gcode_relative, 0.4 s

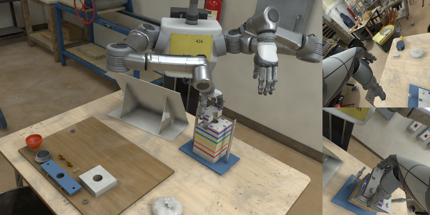R 455 67 230, 0 0 -100, -71 70 0, 101, tips 9 -9 133, 25 109 136, 7 107 136, -11 107 132. L 621 195 463, 0 0 -100, -100 0 0, 104, tips 9 10 133, 25 -112 135, 6 -113 135, -11 -113 131. Base. Camera 1613 -204 953, -85 4 -52, 2 100 6

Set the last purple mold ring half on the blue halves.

T1 G91 G1 X-0.7 Y-1.6 Z-2.8 A-0.2 B0.5 C-0.3 S86.5
T1 M100 (ring) -0.6 1.0 0.2
